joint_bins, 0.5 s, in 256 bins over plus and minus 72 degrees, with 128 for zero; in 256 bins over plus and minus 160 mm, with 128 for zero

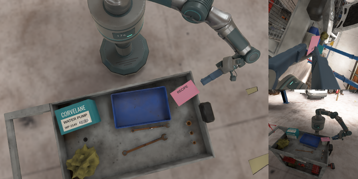R joints -49 73 47 124 -102 41, 594 350 1034, 31 -88 -37, 11 -35 93, 22. Torso joints 279. Camera 648 -55 1953, -11 3 -99, 24 97 0

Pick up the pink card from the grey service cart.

129 128 131 128 130 130 62 128
